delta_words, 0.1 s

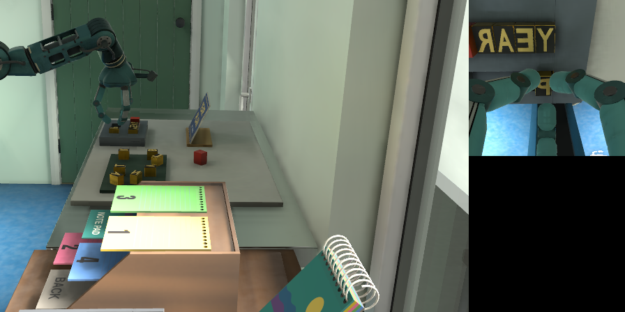R -293 441 1548, 0 100 -3, -42 -2 -91, 21, tips 0 -16 154, 10 6 152, -24 14 151. Camera 517, 2 33 95, 100 -5 0

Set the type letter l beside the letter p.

R right 17 up 16 near 26 cw 1 tipleft 1t500501500i501501501m500500500
